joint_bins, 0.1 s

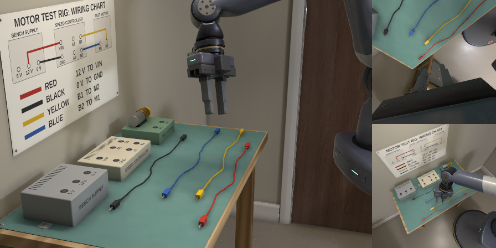R joints -3 34 75 26 74 48, 537 118 194, -4 42 -91, -80 -56 -22, 31. Torso joints 463. Base. Camera 730 1176 524, -11 -94 -32, -99 12 -1

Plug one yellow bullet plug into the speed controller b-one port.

130 133 133 142 115 141 72 128 128 128 128
